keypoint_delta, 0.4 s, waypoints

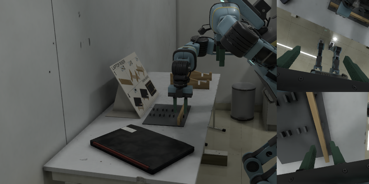R 181 549 1514, -1 100 0, 97 1 -26, 35. L 344 298 1436, 0 100 0, 11 0 99, 110. Base. Camera 609, -1 28 96, 100 4 0

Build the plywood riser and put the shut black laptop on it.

R500526502501499501501499501 L500500500 B500500500
